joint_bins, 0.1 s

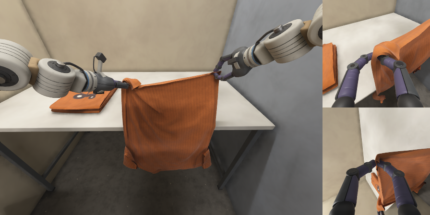R joints 125 44 -93 94 -61 -11 -46, 616 -261 1038, 80 20 -56, -58 0 -82, 0, tips 0 -7 147, 0 8 148. L joints 107 39 -81 106 -50 -25 -150, 592 119 1001, 78 -45 -43, -50 -87 0, 0, tips 0 7 147, 0 -10 148. Torso joints 328. Base. Head -3 35. Camera 132 -5 1212, 81 -4 -58, -5 -100 0

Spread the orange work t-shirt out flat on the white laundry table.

122 127 126 123 135 126 122 0 128 128 128 128 128 128 124 127 126 124 134 127 122 0 128 128 128 128 128 128 128 128 128 128 128 128
